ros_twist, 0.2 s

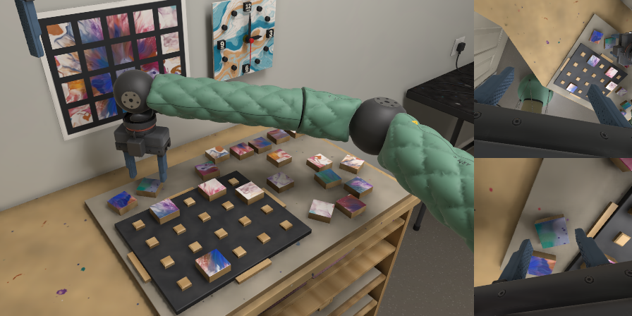R 928 -334 64, -1 1 -100, -92 -40 0, 64. L 872 -68 431, 0 0 -100, 0 -100 0, 110. Camera 334 146 611, 48 -68 -56, -81 -58 1

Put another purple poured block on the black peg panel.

right_twist: {linear: {x: 0.000, y: 0.000, z: 0.000}, angular: {x: 0.00, y: 0.00, z: 0.00}}
right_gripper: {position: 0.064}
left_twist: {linear: {x: -0.001, y: 0.000, z: 0.001}, angular: {x: 0.00, y: 0.00, z: 0.00}}
left_gripper: {position: 0.110}
